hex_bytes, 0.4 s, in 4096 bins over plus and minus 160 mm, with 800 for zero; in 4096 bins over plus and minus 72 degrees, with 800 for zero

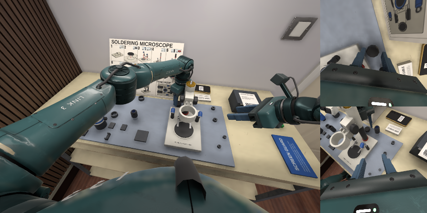R 269 327 284, -42 71 57, 81 0 59, 47. L 100 451 478, 0 100 0, 69 0 73, 46. Base. Head 10 46. Camera 1343, 0 72 70, 100 0 0

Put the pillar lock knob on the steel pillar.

80080080080080080092C7FD80A83080080080095D800800800800800
